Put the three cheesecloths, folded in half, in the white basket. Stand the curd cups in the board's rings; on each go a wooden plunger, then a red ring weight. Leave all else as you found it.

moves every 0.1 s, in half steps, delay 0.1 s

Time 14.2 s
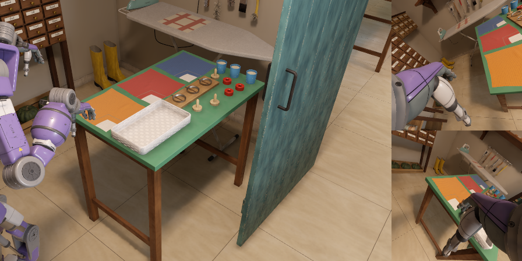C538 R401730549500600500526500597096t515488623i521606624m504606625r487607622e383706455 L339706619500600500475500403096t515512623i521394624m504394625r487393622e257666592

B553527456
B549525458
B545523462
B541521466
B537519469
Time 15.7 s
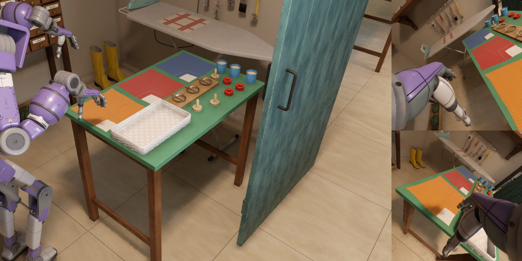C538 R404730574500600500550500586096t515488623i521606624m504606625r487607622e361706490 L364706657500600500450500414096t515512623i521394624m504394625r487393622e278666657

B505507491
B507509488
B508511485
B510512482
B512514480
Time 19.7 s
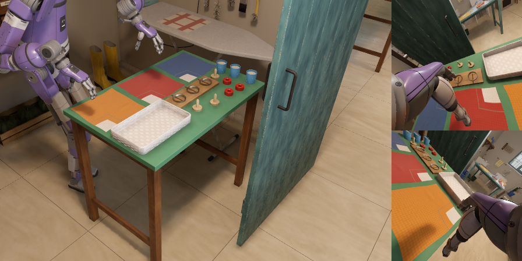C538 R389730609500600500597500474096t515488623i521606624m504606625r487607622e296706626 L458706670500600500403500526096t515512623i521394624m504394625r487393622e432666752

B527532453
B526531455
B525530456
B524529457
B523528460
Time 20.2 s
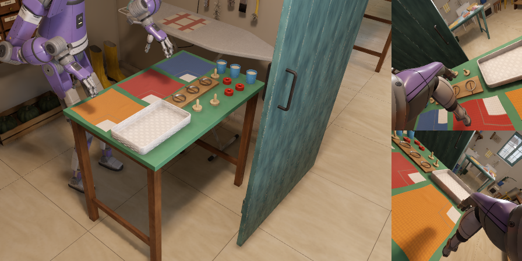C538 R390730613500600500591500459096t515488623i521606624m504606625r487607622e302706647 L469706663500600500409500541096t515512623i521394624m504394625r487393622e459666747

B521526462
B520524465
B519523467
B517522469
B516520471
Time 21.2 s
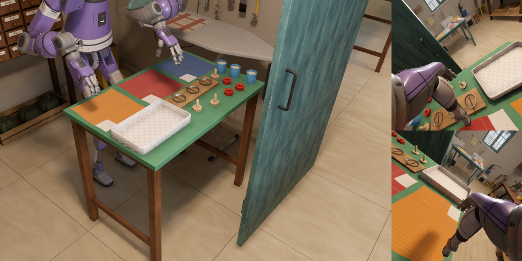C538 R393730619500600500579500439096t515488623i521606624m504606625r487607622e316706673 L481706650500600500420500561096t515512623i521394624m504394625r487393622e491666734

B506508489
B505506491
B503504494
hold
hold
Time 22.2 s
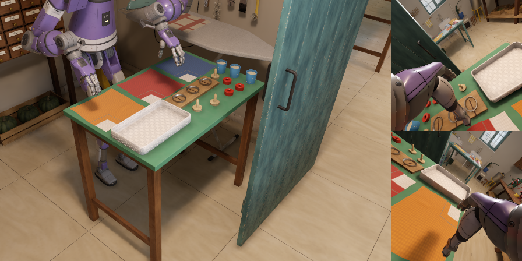C538 R394730621500600500577500436096t515488623i521606624m504606625r487607622e319706677 L483706647500600500423500564096t515512623i521394624m504394625r487393622e497666731

R500504490t500511501i500489501m500488500r500488500 L460520498t500489501i500511501m500512500r500512500
R501508488t500515501i500486501m500488500r500488500 L452524497t500485501i500514501m500512500r500512500
R502510487t500513500i500488500m500488500r500488500 L450526498t500487500i500512500m500512500r500512500
R502510487t500512500i500489500m500488500r500488500 L451528499t500488500i500511500m500512500r500512500
R501512488500498500500t500513500i500489500m500488500r500488500 L451530499t500487500i500511500m500512500r500512500
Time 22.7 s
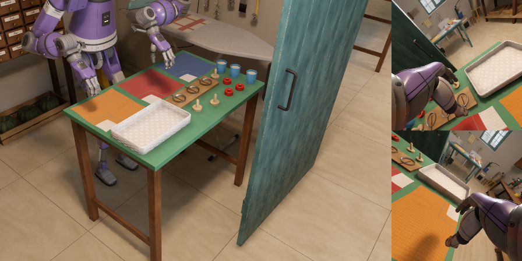C538 R395732618500600500577500436069t515505624i521589626m504590625r488590622e319706675 L472712647500600500423500564069t515495624i521411626m504410625r488409622e493670727

R501512488t500513500i500488500m500488500r500488500 L452530497500498500500t500487500i500512500m500512500r500512500
R501514488t500503500i500499500m500499500r500495500 L452532497t500497500i500501500m500501500r500506500
R501514488t501516498i500492499m500496499r500495500 L454532499t501484498i500508499m500504499r500505500e480518480
R501516488t500501500i500496500m500496500r500496500 L457534498t500499500i500504500m500504500r500503500e481516481
R501516488t500502500m500495500 L457534498t500498500m500505500r500503500
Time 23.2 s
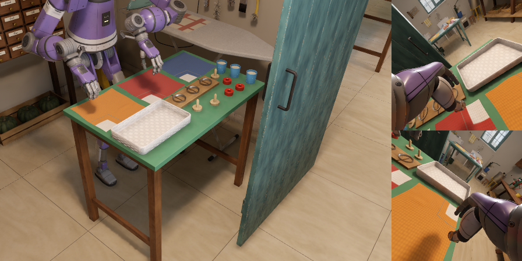C538 R395735615500600500578500437041t515522624i521576625m504579625r488577622e320706674 L459720646500600500422500563041t516478624i521424625m504421625r488423622e488676722

R501518488t500499500i500499500m500500501 L458536499t500501500i500501500m500500501
R501518488t500499500m500498500 L460536500t500501500m500502500
R500520490 L461538499
R500518490500498500500 L464536498
R500520490 L463538500
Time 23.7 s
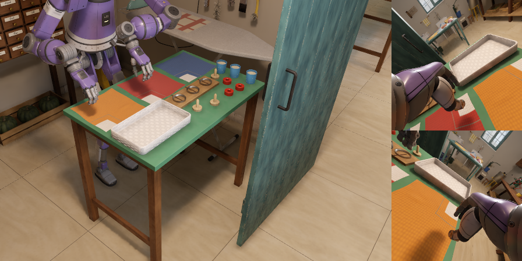C538 R395740612500600500578500437039t515520624i521573625m504575625r488574622e321707673 L448730646500600500422500563039t515480624i521427625m504426625r488425622e481682717

R500520490 L463538500500498500500
R501522491 L466540500e475518489
R501522491 L467540501
R500524490 L468542499
R499528492 L468544499
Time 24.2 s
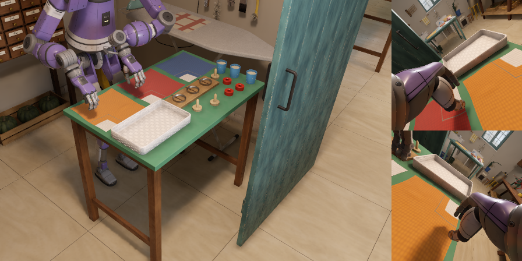C538 R396745609500600500578500438039t515520624i521573625m504574625r488574622e322707673 L440739646500600500422500562039t515480624i521427625m504426625r488425622e474688715

R500530493 L470546500
R500530493 L472546502
R500530493 L474546501
R500526493 L477542501
R499520494 L486530499e480522507
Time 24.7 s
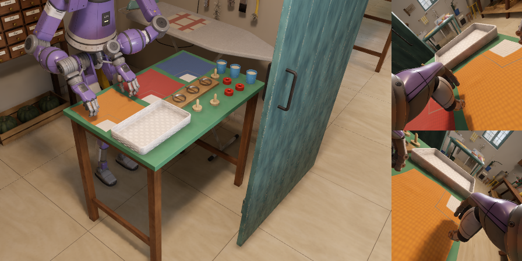C538 R395753607500600500578500438039t515520624i521573625m504574625r488574622e323708673 L432752646500600500422500562039t515480624i521427625m504426625r488425622e466694714

R500516497 L489522502e482522511
L494512501
R500502500
hold
hold
R500502500 L500502500
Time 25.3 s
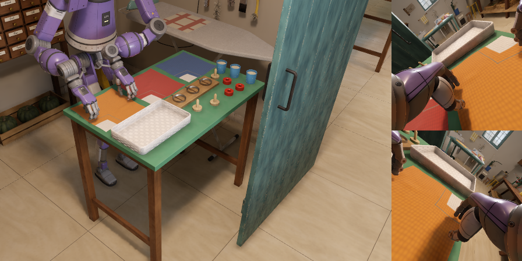C538 R395757606500600500578500437039t515520624i521573625m504574625r488574622e324709673 L429757646500600500422500562039t515480624i521427625m504426625r488425622e463698715

R500508500 L500508500
R500516500 L500516500
R500516500 L500516500
R500514500 L500514500
R500512500 L500510500
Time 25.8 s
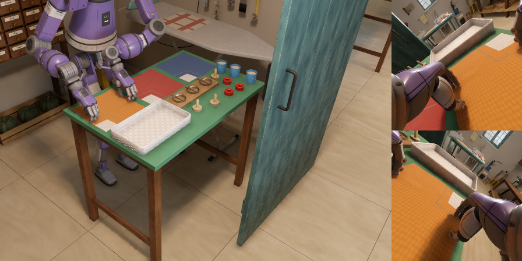C538 R395759606500600500578500438039t515520624i521573625m504574625r488574622e324709673 L429759646500600500422500562039t515480624i521427625m504426625r488425622e462699716

R500508500 L500508500
R500504500 L500506500
R500506500i500501500 L500506500
Li500499500
L499506502
Lm500499501
Rm500501501 Li500499501
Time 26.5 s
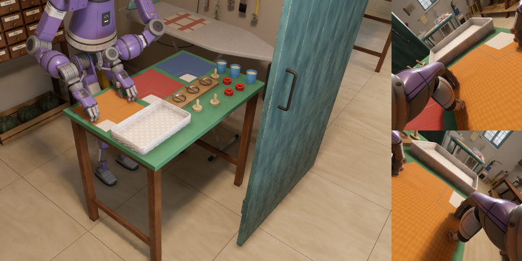C538 R395761606500600500578500437039t515520624i521574625m504574625r488574622e325709673 L429761646500600500422500562039t515480624i521427625m504426625r488425622e461699716

R498504499t500500501i500501501 Lt500501501
hold
Li501498500
Ri500501500
Rt499499500
Lt500502500i500499500
Rt499504500i500496500m500497500r500497500 Lt500497500i500503500m500503500r500503500
Rt500506500i500494500m500495500r500495500 L500506500t500495500i499505500m500505500r500505500
Ri500494500m500495500r500495500 Li499505500r500505500
Rt500507500i500493500m500494500r500495500 Lt500493500i500506500m500502500r500505500
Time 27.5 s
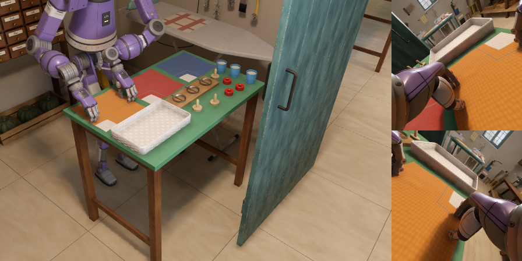C538 R395761606500600500578500437037t515520625i521571626m504572626r488572622e325709673 L429761646500600500422500562038t515479625i521427626m504426626r488428622e461699716

R500504500t500502499i500493499m500494499r500495500 L502504501t500493500i500506500m500501500r500505500
Ri500492499m500494500r500495500 Lt500492499i500506500r500505500
Ri500493499m500495500r500495500 L502506501t500492499i500506500r500505500
Ri500495500m500495500r500495500 Lt500492499i500506500r500505500
Ri500496500m500495500r500495500 Li500506500r500505500
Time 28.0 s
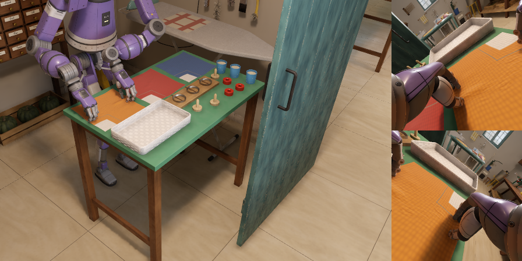C538 R395761606500600500578500437027t515521625i521563625m504564625r488565622e325709673 L429761646500600500422500562028t515474625i521436626m504427626r488435622e461700716

Ri500496500m500495500r500494500 Lt500495500i500507500r500505500
R497506500i500495500m500495500r500494500 Lt500495500i500503499r500505500
Ri500495500m500494499r500494500 Lt500494500r500505500
Ri500495500m500499499r500494500 L499506502t500493499r500505500
Ri500495500r500494500 Lt500493499r500505500
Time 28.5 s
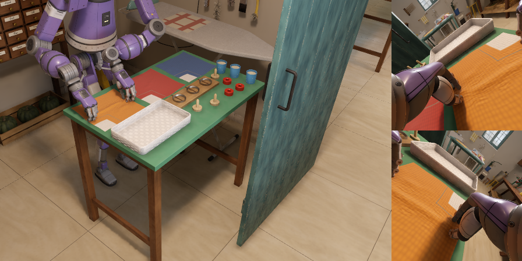C538 R396761606500600500578499438020t516523624i521555625m504559626r488555622e325709673 L429761646500600499422501562019t515467625i521439626m504428626r488443622e461699716

Ri500495500r500494500 Lt500493500r500505500
Rt499502500r500497500 Lt500494499r500506500
Rt501518496i499490495m500495498r500500499 Lt501496499r500503500
Rt503533489i498481491m500491497r500500499 L502506501500500500500t502482493i499510497m500507498r500492500
Rt505541482i497476487m501487495 Lt504468485i499518493m501511497
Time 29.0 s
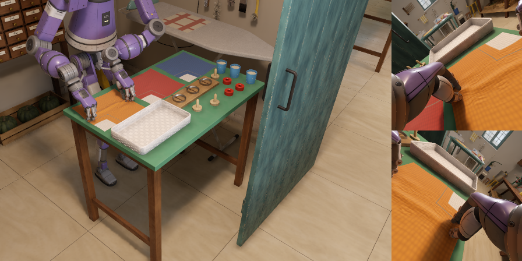C538 R396761606500600500578500437012t515527624i521550626m504558624r488549622e325709673 L429761646500600500422500562014t514463625i521440625m504427626r488451622e461700716

Rt504531485i498483491r500498500 L502504501t506462477i499523489m501514495
Rt506528486i498481490m500493498 Lt506465479m501509497
R500500500t502493504i500503501m499504503 L500500500500500500500
Rt503497504i500502501m499501503 Lt506468480
Rt503500503m500499502 Lt506468480i499525489
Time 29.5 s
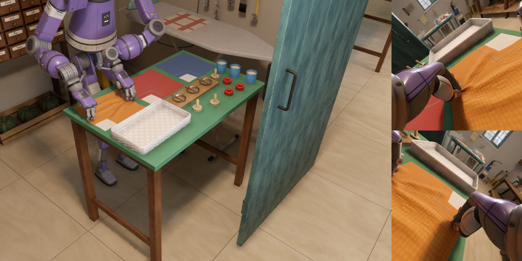C538 R395761606500600500578500438000t512541621i521545624m504549623r488547621e325709674 L429761646500600499422500563000t515453622i520441625m505438623r487441622e461700716

Rt502504501m500497501 Lr500501500
Rt502505500m500496500 Lm500505498
Rt502506500 Lt506475483
Rt502507500 Lt507480487m500509497
Rt502508500 Li498515492
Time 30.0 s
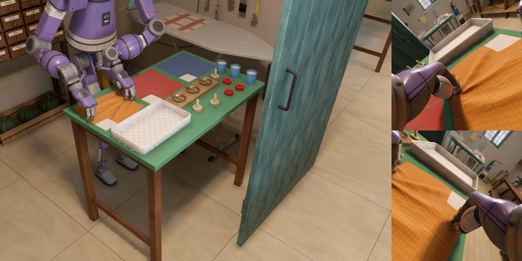C538 R395761606500600500578500438000t513539625i521548625m503548625r488547621e324709673 L429761646500600499422500563000t513442617i522450623m504434624r488442622e461700716

R500500500t503511497i500496499m501497499
R499492502t505527489i498486494m501492496 Lt507480487i498515492m501510496r500501500
R499488502t507541479i497477488m502487493
Rt507544475i495475486m502486491 Lm501510496
Rt507538477i494478488m503487492
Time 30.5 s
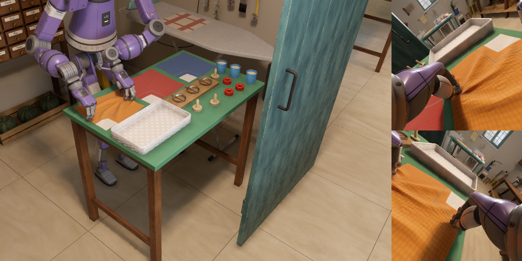C538 R395759606500600500578500438000t514548624i524546624m503548626r488547621e324709674 L429761646500600500422500563000t512441617i521451622m504434625r488443622e461700716

Ri496478487
Rt502492501i499504501m501502499r500504500
hold
Rt502493501i500504501
Rt501489502i501507502m500505501r500506501
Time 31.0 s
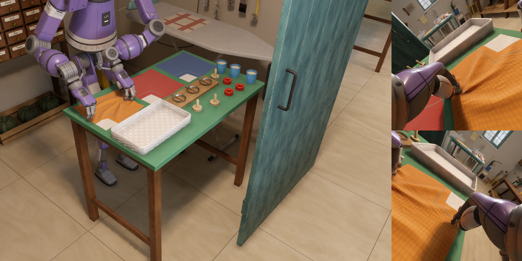C538 R395759607500600500578500437000t512549622i521548625m503551625r488550621e324709674 L429761646500600500422500563000t512441617i521452622m504434625r488443622e461700716

Rt501478503i501514503m499514502r500513501
R499500502498500499500t501471502i502525503m499526503r500524501
Rt501474501i501521501m500517500r500519500
R498500503498500499500t501486499i500516498m501512498r500512499
Rr500505499
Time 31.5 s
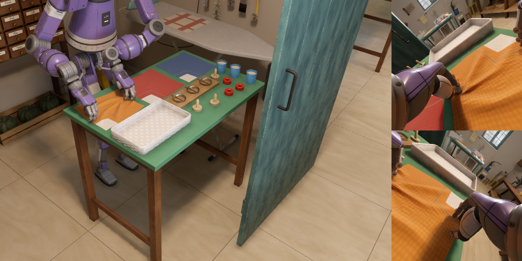C538 R395759607500600500578499437033t513523624i523569628m502572628r487572622e324709674 L429761646500600500422500563000t512441617i521452622m504434625r488443622e461700716

R500500503498500499500t501498500i499504499
R500500503i499501500
R499500502498500499500t501500501
R499500502i499499500
R498502503500500497500
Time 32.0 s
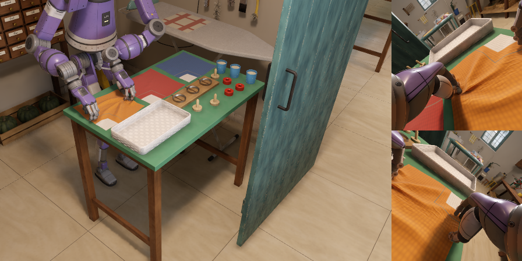C538 R395759607501600498578498437045t514517624i522577626m503576626r487577621e323709675 L429761646500600500422500563000t512441617i521452622m504434625r488443622e461700716

hold
R499500502
hold
hold
R500502500
R500506500
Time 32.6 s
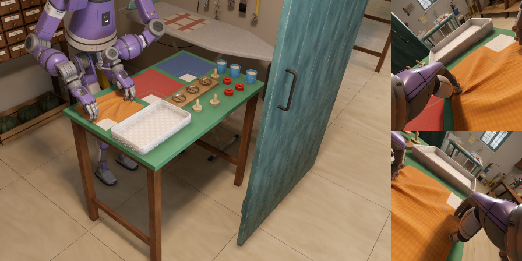C538 R394759608503600498578497437044t515517625i521576626m503576626r487577621e323708676 L429761646500600500422500563000t512441617i521452622m504434625r488443622e461700716

R500512500
R500514500
R500512500
R500512500
hold
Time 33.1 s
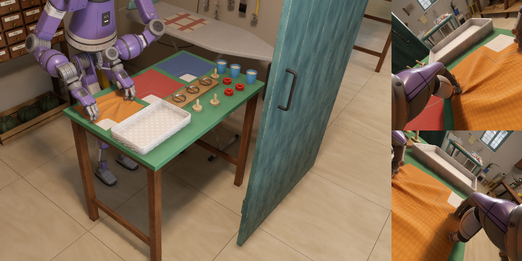C538 R395760608503600498578496438045t515517625i521576626m503576626r487577621e323709676 L429761646500600499422500563000t513441617i521452622m504434625r488443622e461700716

R499510502t501502500
R499508502
hold
Rt501502500 Li498514493
Rt501503500
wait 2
Rt501505500i500495500m501495500r500496500
Ri500494500r500495500
R499506502i500494500m500494500r500495500
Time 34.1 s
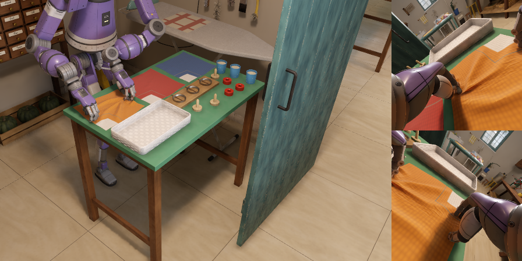C538 R395761608502600498578497438044t515516624i521575626m504576626r487576621e323709676 L429761646500600500422500563000t512441617i521452622m504434625r488443622e461700716

Rt500505500i500494500m500494500r500495500
R500506500498500499500t500505500i500494500m500495500r500495500
Rt500506500i500494500m500494500r500495500
Ri500494500m500494500r500495500
Rt501502500i500494500m500494500r500495500
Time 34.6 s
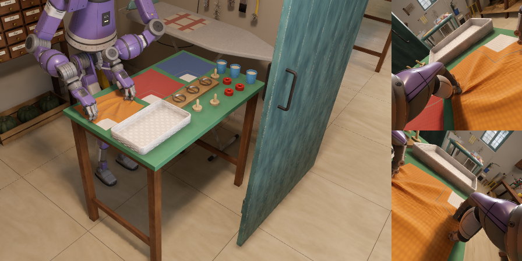C538 R394760608502600498578497438034t515517625i521566626m504567626r487568621e323709676 L429761646500600500422500563000t512441617i521452622m504434625r488443622e461700716

Ri500493500m500494500r500495500
Ri500493500m500494500r500495500
Ri500493500m500494500r500495500
Ri500493499m500494499r500495500
Ri500493499m500494500r500495500
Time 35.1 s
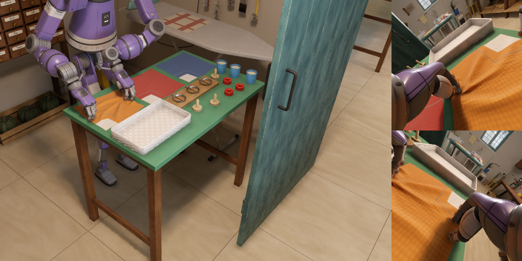C538 R395760608502600498578497438025t515517625i521556626m504558626r487561622e323709676 L429761646500600500422500563000t512441617i521452622m504434625r488443622e461700716

Ri500494499m500495500r500495500
Ri500496499m500495500r500495500
Rt500508499i500499499m500499499r500494500
Rt501515498i499496499m500498499r500493500
Rt501522496i499493497m500497498
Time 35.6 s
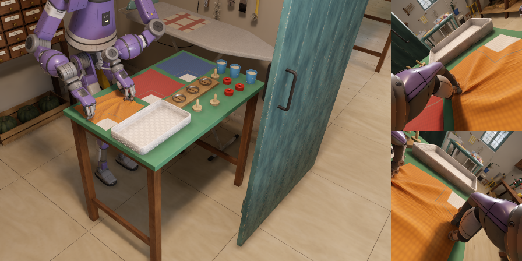C538 R395760608502600498578497438016t515517625i521547624m504549625r487552622e323709676 L429761646500600500422500563000t512441617i521452622m504434625r488443622e461700716

Rt502524495i499492497m500496498
R501506498t502518495i499493497m500495498
Rt501512497
R500504500m500497500
Rt502512497m501498500
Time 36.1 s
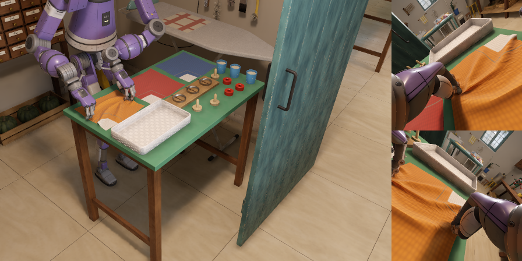C538 R394761608502600498578497438000t515534622i519543623m504544623r487547622e323709676 L429761646500600500422500563000t512441617i521452622m504434625r488443622e461700716

R500506500
Rt502512497
hold
R500508497
Rt502512496i501493497
R500506500
hold
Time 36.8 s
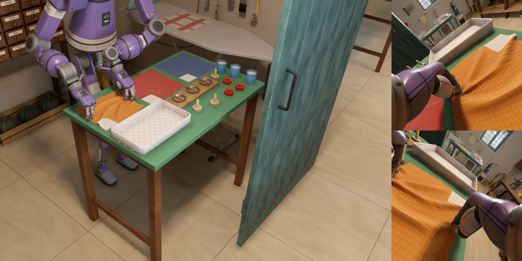C538 R394761608502600498578497438000t515534623i519544623m505543623r487547622e323709676 L429761646500600499422500563000t512441617i521452622m504434625r488443622e461700716

R501506498t502513496
hold
hold
R501500498 L501496498
R502496497 L501492498e498506506
R502488497500500500500 L501486498e496510509
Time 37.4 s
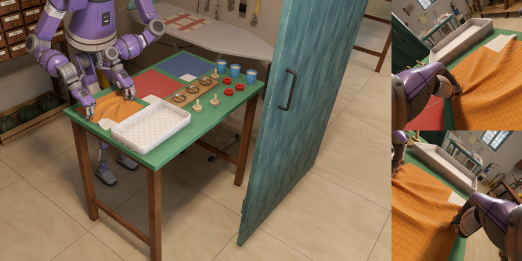C538 R395761608502600498578497438000t515535623i522543623m505543623r487547622e323709676 L429760646500600500422500563000t512441617i521452622m504434625r488443622e461700716

R502480497502500501500i498494497 L500482500e497508508
R502478497 L500478500
R502478497502500501500 L500480500
L500488500
Ri499498498m499502499r500504500
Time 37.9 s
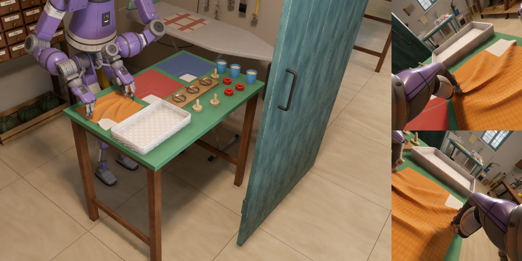C538 R395756607502600499578498438000t514535623i521543623m505543623r487547622e323708674 L429755646500600500422500563000t512441617i521452622m504434625r488443622e461701717

R500500500 L500500500
Rt502510497i499498499
Rt501501500i501503501m500503502
Rt501497500i501506501m500505502r500502500
R502500501t501491501i502516504m500515503r500510501
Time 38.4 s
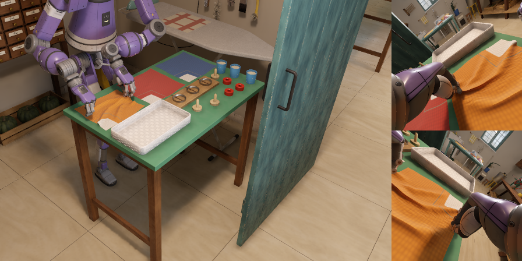C538 R395756607501600499578498438000t514535623i520544623m504547624r487551622e323708674 L429755646500600500422500563000t512441617i521452622m504434625r488443622e461701717

R503502502t501482501i502529503m500526502r500520501
R504502501502500501500t500480501i501535501m500528501r500523500
R506502502m500519499r500522499
R506502502i499513498m500511499
R505502504
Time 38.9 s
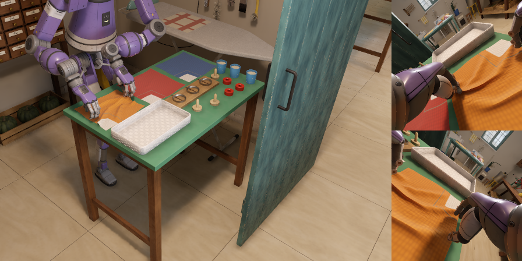C538 R396756607501600499578499438051t514513624i522580626m504578625r487578622e323709674 L429755646500600500422500563000t512441617i521452622m504434625r488443622e461701717

R505502504502500501500t501499500
R506502502
R504502501
R504502501
R506502502500500503500
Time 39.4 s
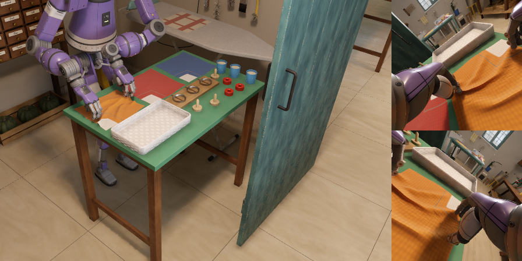C538 R398756608500600500578500438055t515512624i521582625m504582625r487582622e325709673 L429755646500600500422500563000t512441617i521452622m504434625r488443622e461701717

R506502502
R506502502
R505502504
R503502502502500501500
R504502501
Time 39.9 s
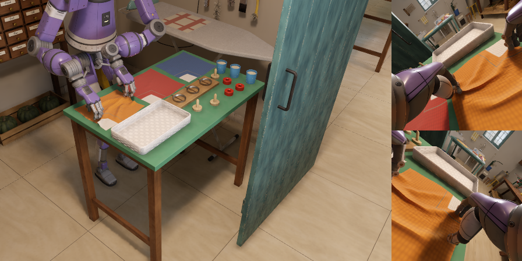C538 R399757608499600501578501438055t515512624i521582625m504582625r487582622e326710673 L429755646500600500422500563000t512441617i521452622m504434625r488443622e461701717

hold
R502500501
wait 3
R500502500
R500510500
R500518500
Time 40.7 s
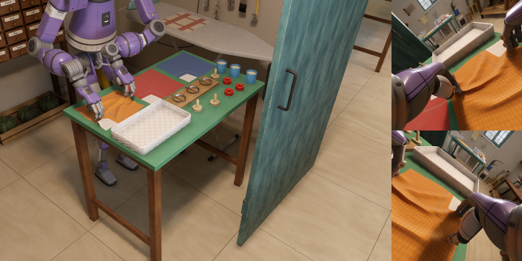C538 R400757609499600501578502438055t515512624i521582625m504582625r487582622e327710673 L429755646500600500422500563000t512441617i521452622m504434625r488443622e461701717

R500522500
R500520500
R500516500
R499514502
hold
